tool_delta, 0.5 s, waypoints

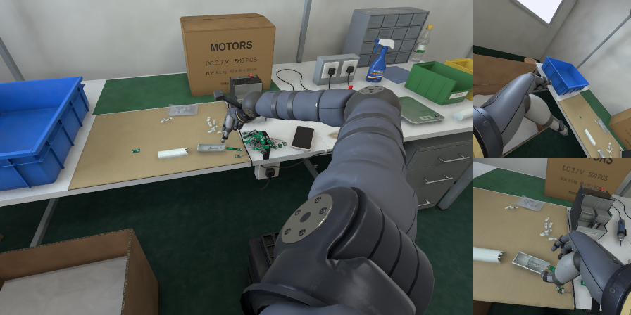R -45 503 728, -42 91 -1, -1 0 100, 34, tips 15 13 124, 15 80 125, 6 44 74, -10 40 66, -21 39 59. L -365 277 165, 6 31 95, 100 -3 -5, 96, tips 15 12 123, 21 -106 124, 4 -106 125, -13 -107 122, -28 -104 102. Camera 579, 0 65 76, 100 0 0

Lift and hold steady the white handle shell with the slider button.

R497497562500500499499t501500500i500500500m500500500r500500500l500500500 L500500500
